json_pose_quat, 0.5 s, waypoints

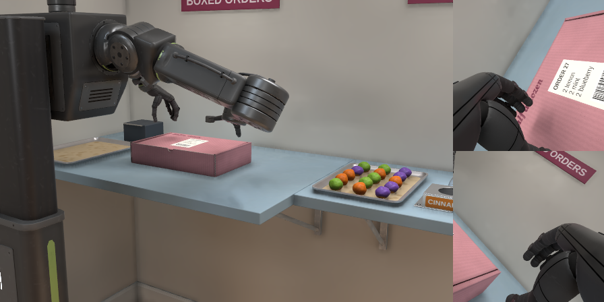R 502 -211 1003, 57 28 -77, 70 33 64, 44, tips 13 11 104, 18 67 105, 3 68 105, -11 68 102, -24 70 92. L 542 111 993, -1 0 -100, -88 48 1, 56, tips 12 -5 104, 18 -73 105, 4 -74 105, -10 -73 102, -23 -75 92. Base. Camera -760 -1003 1262, 81 54 -22, 55 -83 0
{"right": {"position": [0.502, -0.211, 1.003], "rotation": [0.177, 0.501, 0.797, 0.287], "gripper": 0.044, "thumb": [0.013, 0.011, 0.104], "index": [0.018, 0.067, 0.105], "middle": [0.003, 0.068, 0.105], "ring": [-0.011, 0.068, 0.102], "little": [-0.024, 0.070, 0.092]}, "left": {"position": [0.542, 0.111, 0.993], "rotation": [0.006, 0.510, -0.860, -0.003], "gripper": 0.056, "thumb": [0.012, -0.005, 0.104], "index": [0.018, -0.073, 0.105], "middle": [0.004, -0.074, 0.105], "ring": [-0.010, -0.073, 0.102], "little": [-0.023, -0.075, 0.092]}, "base": [0.000, 0.000, 0.000]}

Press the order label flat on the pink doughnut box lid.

{"right": {"position": [0.484, -0.240, 1.002], "rotation": [0.179, 0.499, 0.797, 0.290], "thumb": [0.012, 0.010, 0.104], "index": [0.017, 0.067, 0.105], "middle": [0.003, 0.067, 0.105], "ring": [-0.011, 0.069, 0.102], "little": [-0.023, 0.069, 0.092]}, "left": {"position": [0.489, 0.227, 1.003], "rotation": [-0.028, 0.537, -0.842, 0.045], "thumb": [0.012, -0.006, 0.104], "index": [0.018, -0.075, 0.105], "little": [-0.024, -0.074, 0.092]}}
